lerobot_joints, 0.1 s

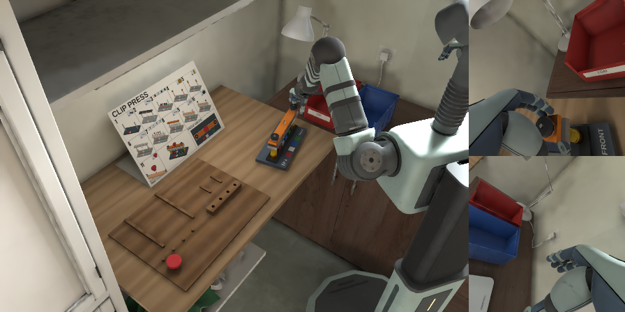R joints 171 67 44 117 79 -12 -45, 429 -349 317, 0 0 -100, 100 0 0, 81, tips 13 -10 103, 18 89 104, 3 90 105, -11 90 102. L joints 136 4 15 103 12 3 -5, 581 145 133, 1 -1 -100, -100 8 -1, 44, tips 13 -12 104, 20 -66 105, 5 -71 106, -9 -34 55. Torso joints 754. Base. Camera -574 757 1091, 70 -21 -69, -30 -96 0
{"right_j1.pos": 171.1, "right_j2.pos": 67.3, "right_j3.pos": 44.4, "right_j4.pos": 117.3, "right_j5.pos": 79.3, "right_j6.pos": -12.0, "right_j7.pos": -45.4, "right_grip.pos": 100, "right_thumb_x.pos": 12.6, "right_thumb_y.pos": -10.4, "right_thumb_z.pos": 103.3, "right_index_x.pos": 17.7, "right_index_y.pos": 89.0, "right_index_z.pos": 104.3, "right_middle_x.pos": 3.3, "right_middle_y.pos": 89.6, "right_middle_z.pos": 105.3, "right_ring_x.pos": -10.5, "right_ring_y.pos": 89.9, "right_ring_z.pos": 102.2, "left_j1.pos": 136.4, "left_j2.pos": 4.4, "left_j3.pos": 14.7, "left_j4.pos": 102.6, "left_j5.pos": 12.2, "left_j6.pos": 3.3, "left_j7.pos": -4.7, "left_grip.pos": 54, "left_thumb_x.pos": 12.6, "left_thumb_y.pos": -12.4, "left_thumb_z.pos": 104.2, "left_index_x.pos": 20.1, "left_index_y.pos": -66.0, "left_index_z.pos": 105.5, "left_middle_x.pos": 4.7, "left_middle_y.pos": -71.4, "left_middle_z.pos": 105.7, "left_ring_x.pos": -8.5, "left_ring_y.pos": -34.2, "left_ring_z.pos": 55.2, "t1.pos": 753.6, "forward.pos": 0.0, "left.pos": 0.0, "turn_left.pos": 0.0}

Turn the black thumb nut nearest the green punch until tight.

{"right_j1.pos": 171.2, "right_j2.pos": 67.3, "right_j3.pos": 44.5, "right_j4.pos": 117.6, "right_j5.pos": 79.4, "right_j6.pos": -12.0, "right_j7.pos": -45.1, "right_grip.pos": 100, "right_thumb_x.pos": 12.5, "right_thumb_y.pos": -10.3, "right_thumb_z.pos": 103.3, "right_index_x.pos": 17.8, "right_index_y.pos": 89.0, "right_index_z.pos": 104.3, "right_middle_x.pos": 3.3, "right_middle_y.pos": 89.6, "right_middle_z.pos": 105.3, "right_ring_x.pos": -10.6, "right_ring_y.pos": 89.9, "right_ring_z.pos": 102.2, "left_j1.pos": 138.4, "left_j2.pos": 4.5, "left_j3.pos": 15.1, "left_j4.pos": 107.1, "left_j5.pos": 12.7, "left_j6.pos": 5.5, "left_j7.pos": -3.6, "left_grip.pos": 49, "left_thumb_x.pos": 12.5, "left_thumb_y.pos": -12.2, "left_thumb_z.pos": 104.2, "left_index_x.pos": 20.1, "left_index_y.pos": -65.0, "left_index_z.pos": 105.5, "left_middle_x.pos": 5.8, "left_middle_y.pos": -62.4, "left_middle_z.pos": 104.7, "left_ring_x.pos": -8.5, "left_ring_y.pos": -34.2, "left_ring_z.pos": 55.3, "t1.pos": 753.6, "forward.pos": 0.1, "left.pos": 0.1, "turn_left.pos": 0.0}
